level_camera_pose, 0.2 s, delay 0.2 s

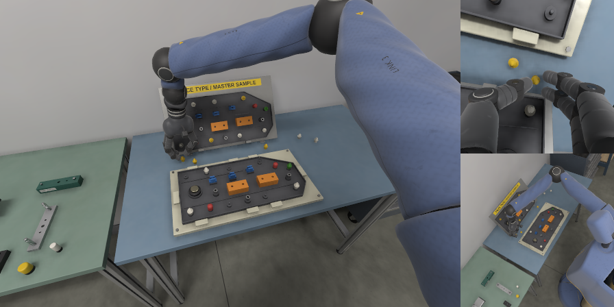R -200 556 596, -8 100 -3, -91 -8 -41, 15, tips 0 -19 176, 15 18 178, -15 18 178. Head -2 43. Camera 594, 0 69 73, 100 0 0
R450639399492600497409492459015t500500500i500500500m500500500 E500500

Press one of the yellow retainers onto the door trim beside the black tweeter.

R450643399492600497409492459013t500502500i500499500m500498500
